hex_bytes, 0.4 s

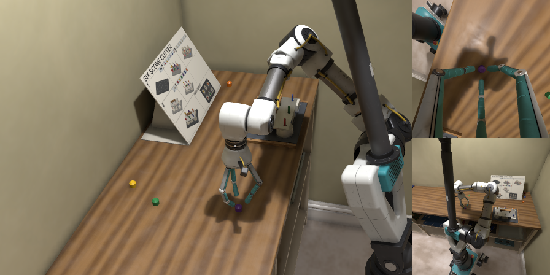R 20 1026 1081, 0 100 0, -95 0 30, 36, tips 0 -24 199, 21 12 200, -21 12 200. Base. Camera 1074, -4 59 81, 100 7 0

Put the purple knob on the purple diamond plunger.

7F3818904800800800CBE800800800800800800800800800800800800
